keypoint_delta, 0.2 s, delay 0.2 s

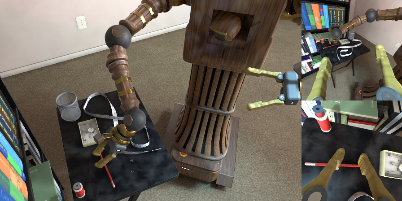R -177 764 455, -62 75 -21, -31 1 95, 34. L 298 498 529, -95 23 22, 12 -39 91, 100. Camera 1020, 0 72 69, 100 -1 0

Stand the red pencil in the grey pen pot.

R489482487509524545541523551
